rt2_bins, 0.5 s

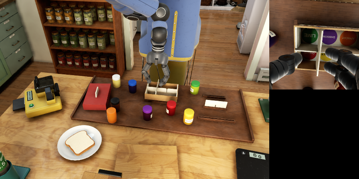R 591 8 973, 6 -3 -100, -5 100 -3, 42, tips 0 -34 177, 15 30 178, -15 30 178. Base. Camera 1587 163 1714, -76 -21 -62, -24 97 -3

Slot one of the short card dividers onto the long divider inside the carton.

0 129 118 128 122 139 128 188 128 129 128 128 128 128 128 128 128 128 128 128
